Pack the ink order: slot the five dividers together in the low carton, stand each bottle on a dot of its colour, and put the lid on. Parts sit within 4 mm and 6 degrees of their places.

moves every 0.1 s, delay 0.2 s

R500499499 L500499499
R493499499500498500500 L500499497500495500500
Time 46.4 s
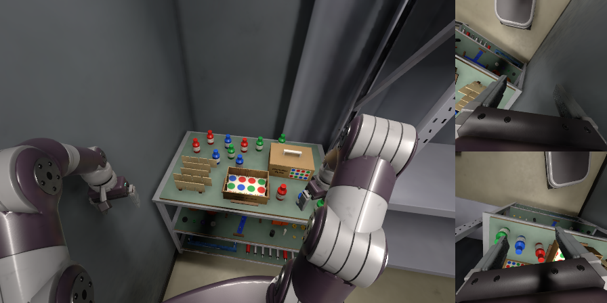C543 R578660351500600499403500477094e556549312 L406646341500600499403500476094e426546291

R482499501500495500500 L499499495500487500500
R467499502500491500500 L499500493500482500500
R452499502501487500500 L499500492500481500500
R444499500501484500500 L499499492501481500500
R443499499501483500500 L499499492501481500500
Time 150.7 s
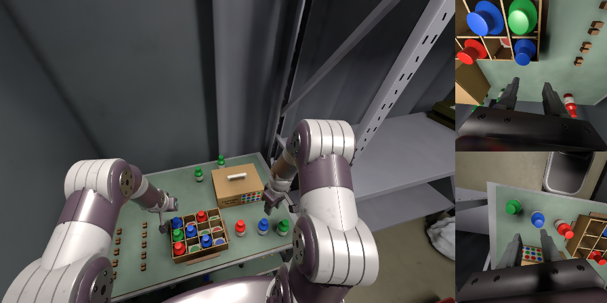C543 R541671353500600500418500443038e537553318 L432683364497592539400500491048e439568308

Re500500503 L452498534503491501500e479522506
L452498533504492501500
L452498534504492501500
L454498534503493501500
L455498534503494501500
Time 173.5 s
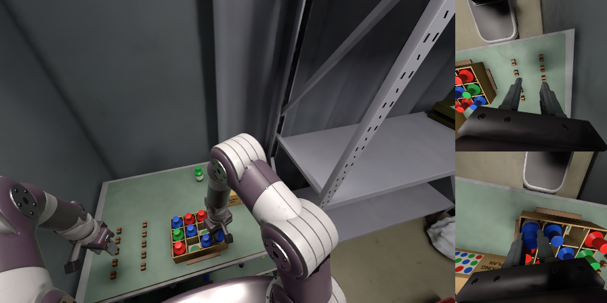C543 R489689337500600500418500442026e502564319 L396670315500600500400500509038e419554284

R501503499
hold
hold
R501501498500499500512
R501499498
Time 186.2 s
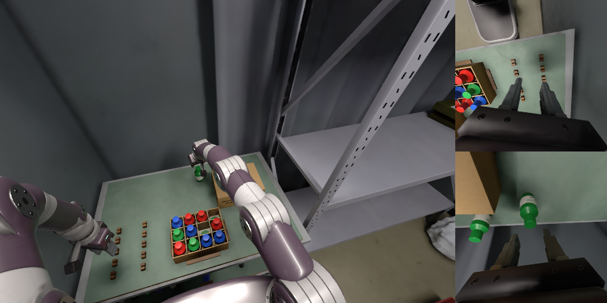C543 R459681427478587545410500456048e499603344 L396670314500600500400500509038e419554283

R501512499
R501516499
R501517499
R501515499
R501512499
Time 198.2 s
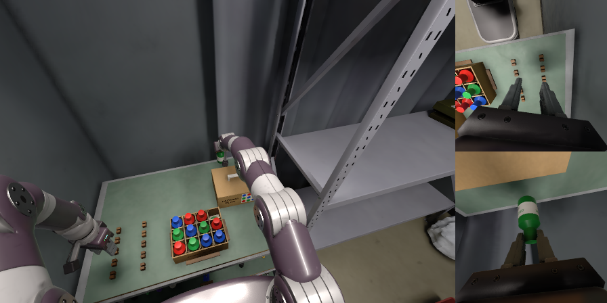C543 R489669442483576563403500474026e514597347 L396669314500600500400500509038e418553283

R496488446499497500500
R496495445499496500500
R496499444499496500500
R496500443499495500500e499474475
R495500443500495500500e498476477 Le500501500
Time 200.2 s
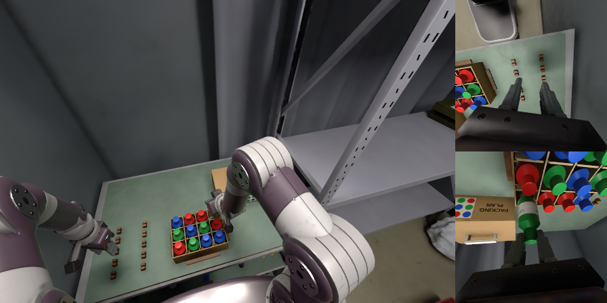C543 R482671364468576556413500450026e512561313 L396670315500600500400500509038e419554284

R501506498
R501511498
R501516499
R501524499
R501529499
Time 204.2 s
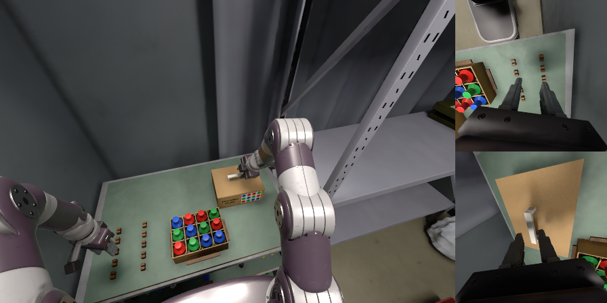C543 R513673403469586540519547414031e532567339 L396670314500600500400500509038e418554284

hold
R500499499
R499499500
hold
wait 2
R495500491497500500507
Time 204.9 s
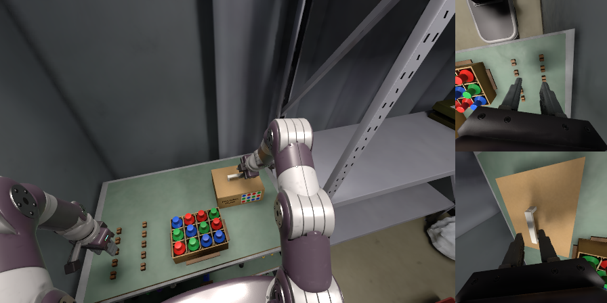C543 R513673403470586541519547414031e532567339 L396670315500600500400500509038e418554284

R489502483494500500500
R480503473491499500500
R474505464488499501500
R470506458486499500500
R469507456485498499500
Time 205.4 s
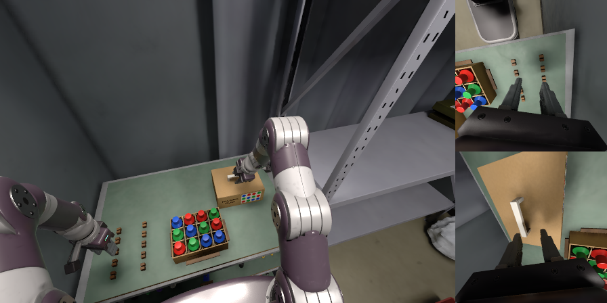C543 R506674395469590531519538410038e528565338 L396670314500600500400500509038e418554284

R468509456485497498500
R469510456485497498500
R472510458486498497500
R476510463488498496500
R482508472491498497500
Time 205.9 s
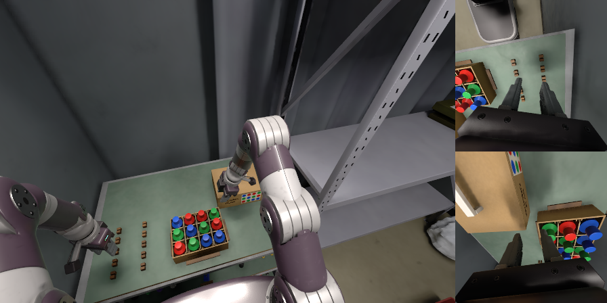C543 R490679372471596505523512403038e517564336 L396670315500600500400500509038e419554284

R489506482494498499500
R495503492
R499500497499499500500
hold
R501499500500500500500
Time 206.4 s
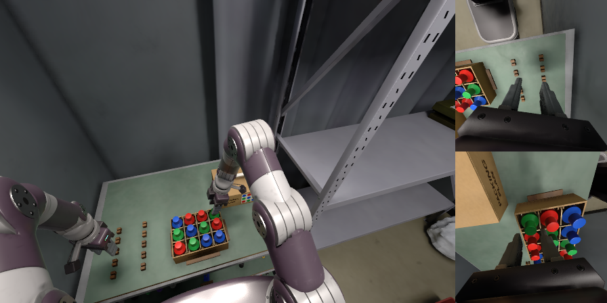C543 R482683362475597493526500403038e509566335 L396670315500600500400500509038e419554284

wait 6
R501499499
hold
hold
R500508499
R500517499
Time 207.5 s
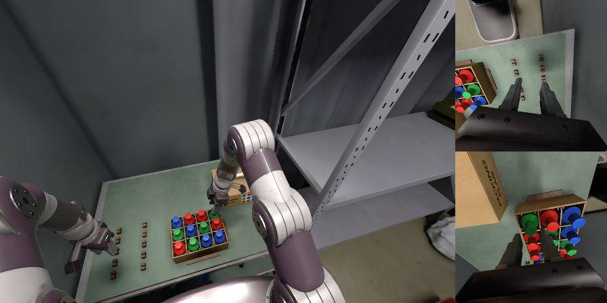C543 R483683362475597493526500403038e509566335 L396670315500600500400500509038e419554284

R500520499
R500518500
R501511500
hold
R501499499
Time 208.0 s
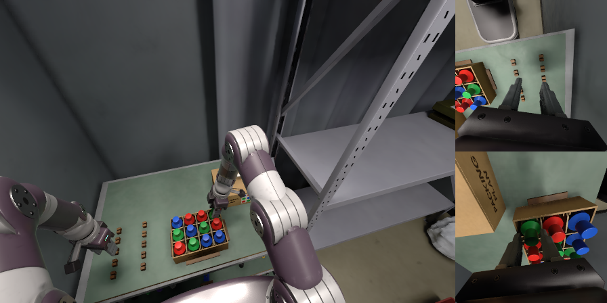C543 R482691362475597493526499404038e508572338 L396670315500600500400500509038e419554284

R500499499500500500485
hold
hold
R501499499
hold
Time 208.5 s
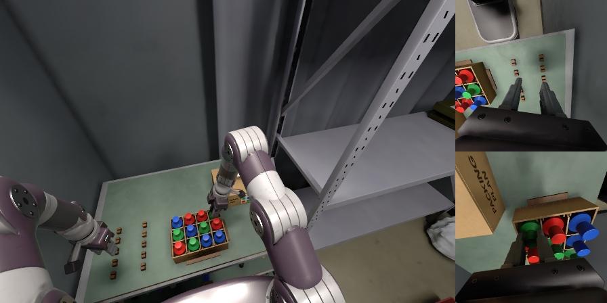C543 R482692362475597493526499404026e507573339 L396670315500600500400500509038e419554284

R501497500501500500496
R500496500
R500497501
R500499501
R500501501
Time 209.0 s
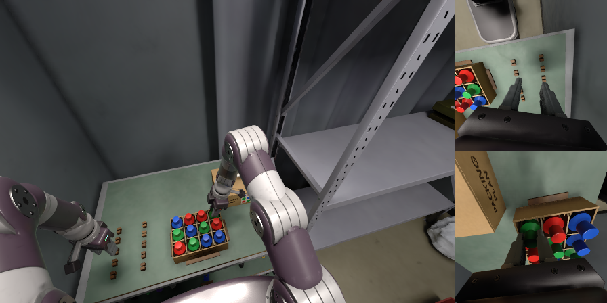C543 R482691363475597493526500404025e507573338 L396670315500600500400500509038e419554284

R500502500
hold
R501500499
hold
hold
R501500499500500500513
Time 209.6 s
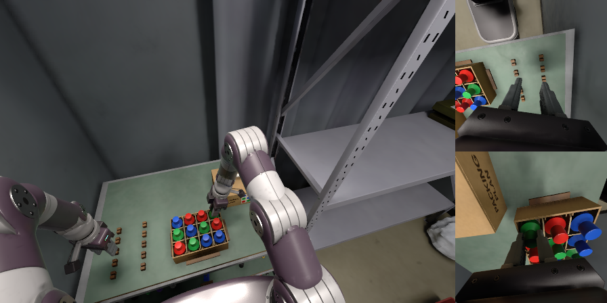C543 R482692363475597493526500404025e507573339 L396670315500600500400500509038e419554284

R501499499
hold
hold
R501494499501499501500
R500485500503498502500
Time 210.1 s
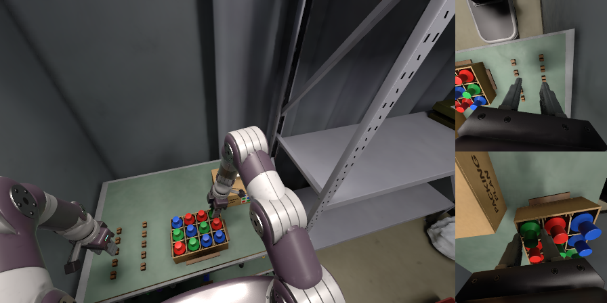C543 R482692363475597493526500404038e507573339 L396670315500600500400500509038e419554284

R502472502505497502500
R505460505508497503500
R512456514510498504500
R521463524510501504500
R529475532510504503493
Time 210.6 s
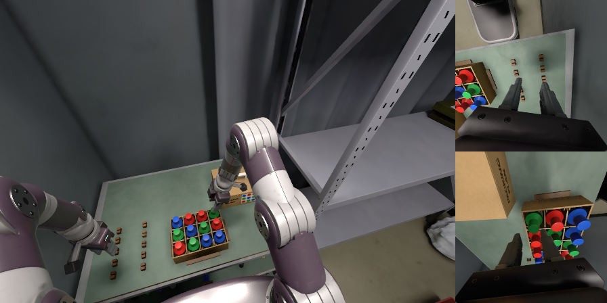C543 R483678365472596502530511405038e511564333 L396670314500600500400500509038e419554284

R535487539511505503500
R538495542512505502500
R539499543512505501500
R537502542512505500500
R534505540512504499500
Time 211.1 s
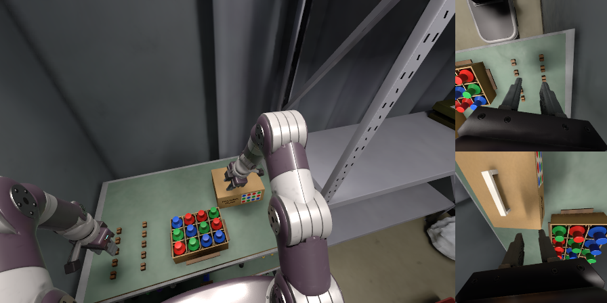C543 R500669385467592523522531408031e523558332 L396670315500600500400500509038e418554284

R526507534510503499500
R513509523507501499500
R503508512504500499500
R500504504
hold
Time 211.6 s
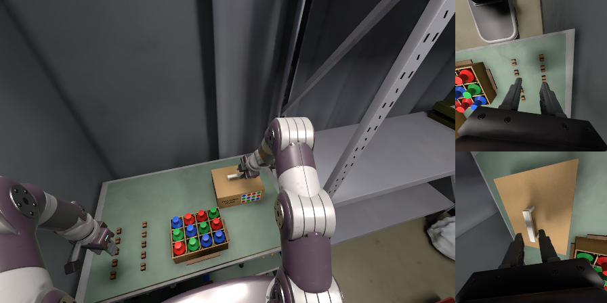C543 R513673402470587539519546413031e532566338 L395670314500600500400500509038e418554283

hold
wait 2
R500499499
R499499499
hold
hold
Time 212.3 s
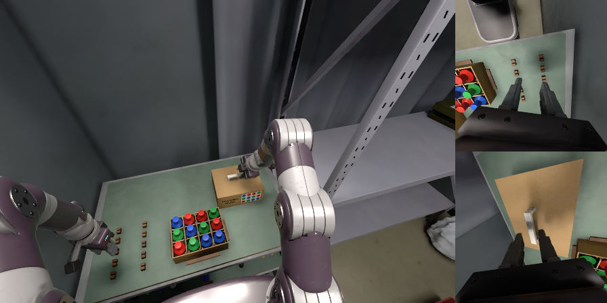C543 R513673403470587540519546413031e532567339 L396670315500600500400500509038e418554284

hold
R498506502
R495514505
R493518507
R493518508500501500500
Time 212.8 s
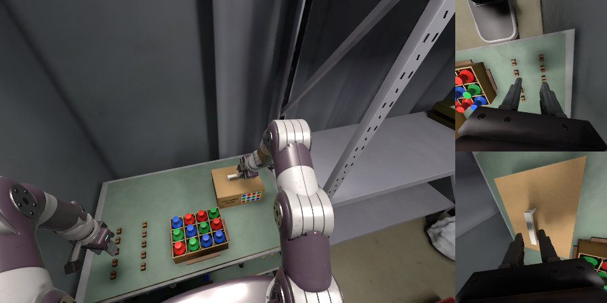C543 R512675404470587540519546413031e531568340 L396670315500600500400500509038e418554284

R494516507
R496512505
R498506502
hold
R500499499
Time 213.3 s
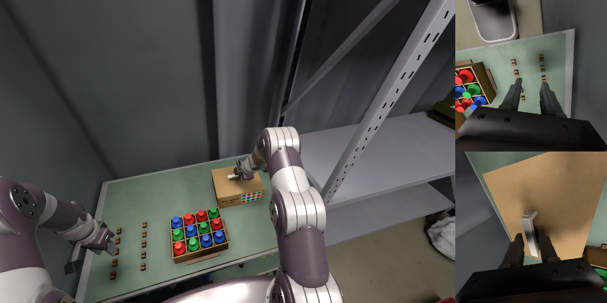C543 R509684408470587540518546413031e529577344 L396670314500600500400500509038e418554283

R500499499500500500482
hold
R500500499
hold
hold
R500499499500500500494
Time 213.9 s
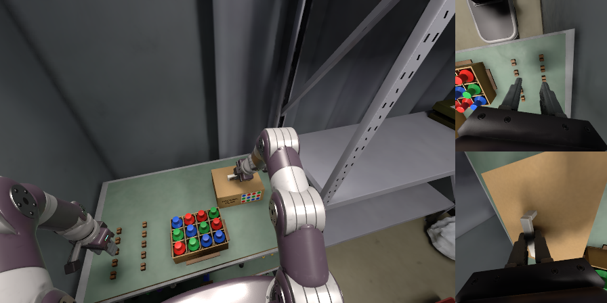C543 R509684408470587540518546413018e529577345 L396670315500600500400500509038e418554284

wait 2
R500490498
R500479498
R500465498501499500500
R499455496
R497449494500499500500
R495451491
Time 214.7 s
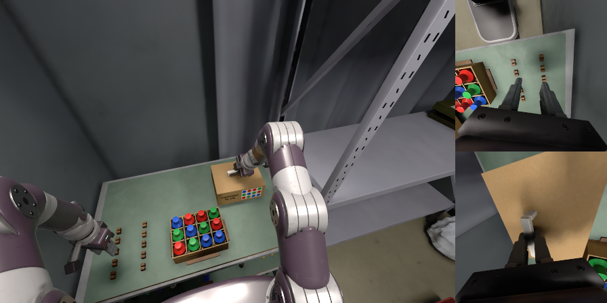C543 R509674407470587540519547414018e529571342 L396670314500600500400500509038e418554283

R492463487499499500500
R489476482
R483488474500499500500
R478496466
R474499460500498501500
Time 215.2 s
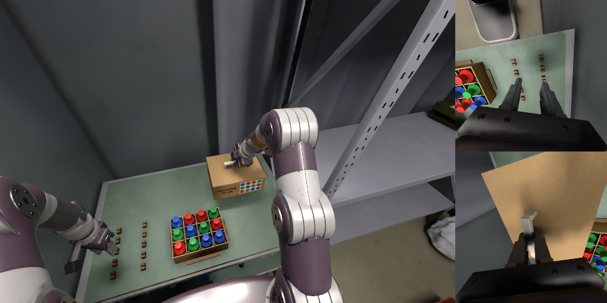C543 R504654401470587540520546414018e528555331 L396670315500600500400500509038e418554284

R471499455
R470499453
R471500453499499500500
R473501456499498500500
R475501460
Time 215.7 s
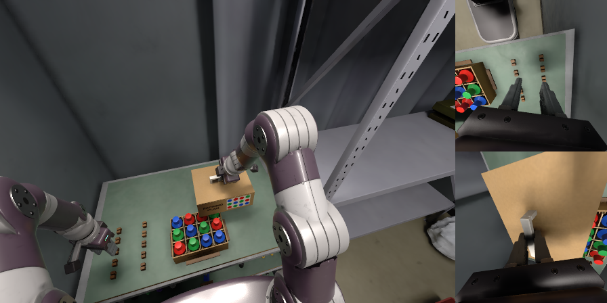C543 R489654379469587540521547414018e520548319 L396670315500600500400500509038e419554284

R481500469
R488500479
R494500490
hold
R501499499500499500500
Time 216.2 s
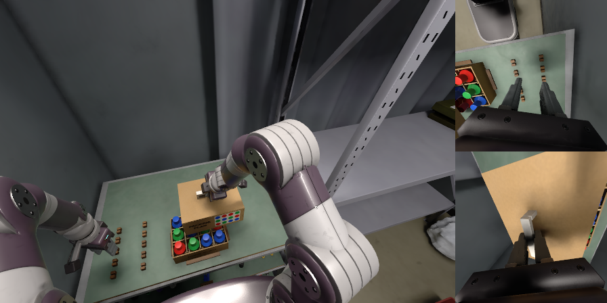C543 R478654364469587539522546414018e516547307 L396670315500600500400500509038e419554284

hold
R501499499
hold
hold
R495499492
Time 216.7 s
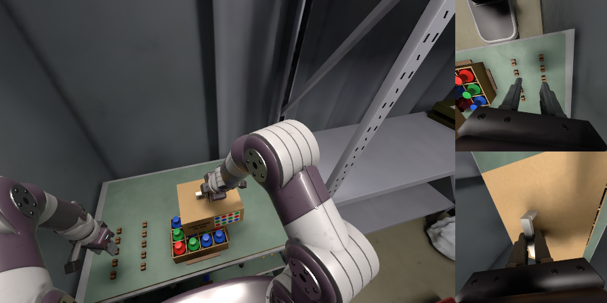C543 R478654363469587538523546414018e516547306 L396670315500600500400500509038e418554284

R489499484499501501500
R482500474498501502500
R478502469497500502500
R480507472497499502500
R486514479
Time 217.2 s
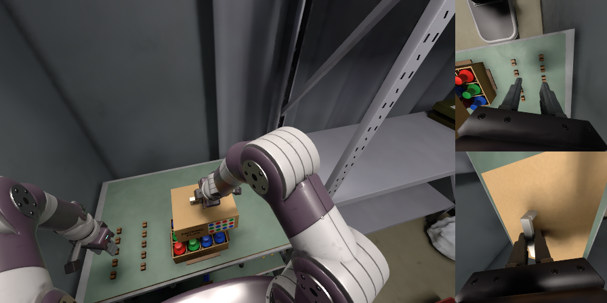C543 R472655355468587537521545413018e515548302 L396670315500600500400500509038e418554284

R493520490498499501500
R498523497
R501520499499500501500
R501513499
R500506496
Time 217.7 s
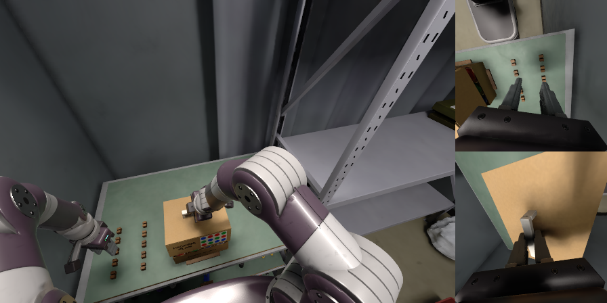C543 R466664349466588534522542412018e512555299 L396670315500600500400500509038e419554284

R498502493
R498503493501500500500
R498505495502499500500
R499507496502500500500
R499510496502500500500
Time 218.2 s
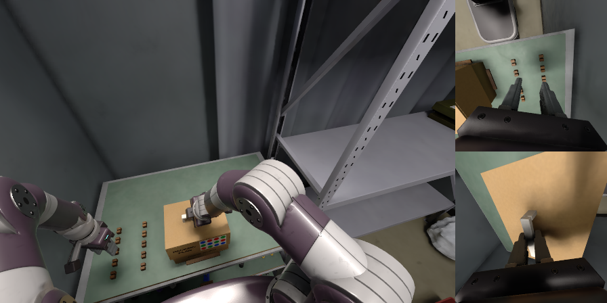C543 R465668347467588535522543412018e512561297 L396670315500600500400500509038e418554284

R500516498502500500500
R501520499502500501500
R501517499e501519499
R501512499e496509503
R501511499500500500500e494505505
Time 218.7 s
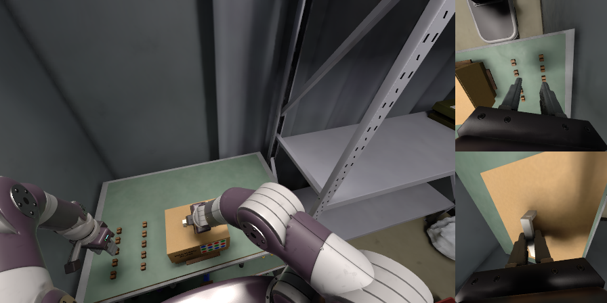C543 R465677346468587538522546414018e514571294 L396670315500600500400500509038e418554284

R500510500
R500508499
R501505499e498504502
R501501499e499501502
Re500501501
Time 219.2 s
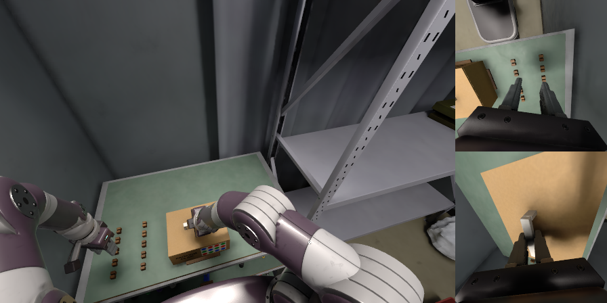C543 R465682346468587538522546414018e512575295 L396670315500600500400500509038e419554284

hold
hold
hold
R501500499500500500513
R501499499
R504492496
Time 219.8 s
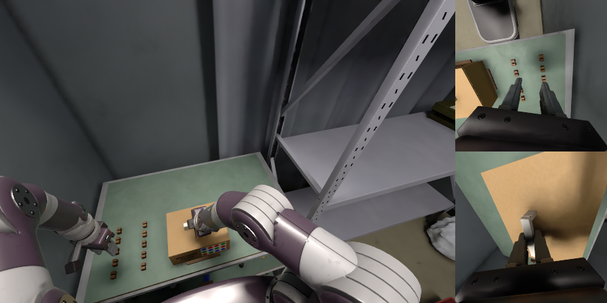C543 R465683346468586538522546414018e512576296 L396670315500600500400500509038e418554284

R507482493
R511471491500499500500
R513461491
R513457496
R512459501
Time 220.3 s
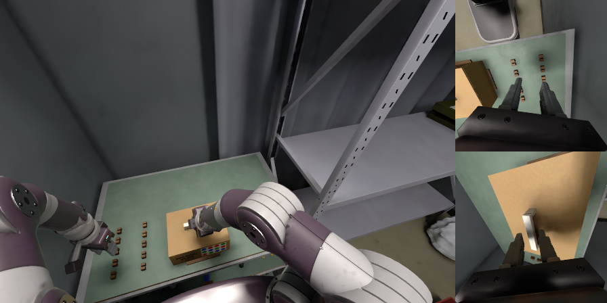C543 R468676344467586538523546414031e515569293 L396670315500600500400500509038e418554284

R509470503500501500500
R506480504
R504490503
hold
hold
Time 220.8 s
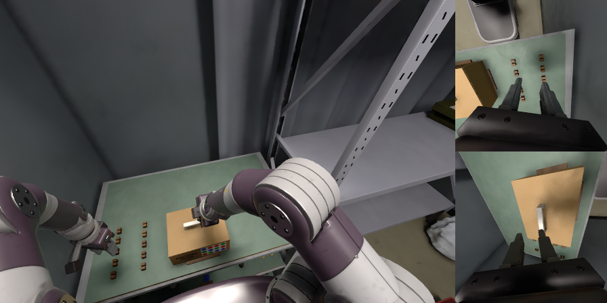C543 R472657344467586539522547414031e519552291 L396670315500600500400500509038e418554284

hold
hold
hold
R501499499
hold
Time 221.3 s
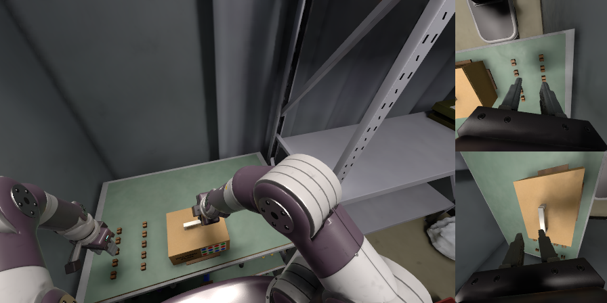C543 R473657344468586538522547414031e519551291 L396670315500600500400500509038e418554284

hold
hold
hold
hold
hold
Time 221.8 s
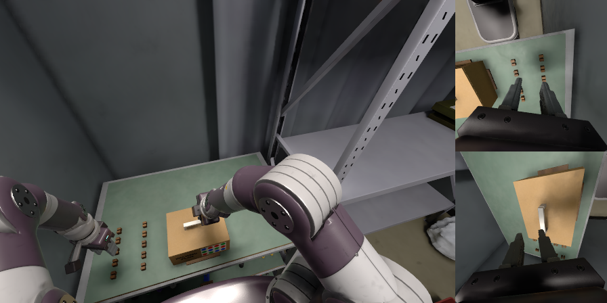C543 R473657344468586539522547414031e519551291 L396670315500600500400500509038e418554284

done
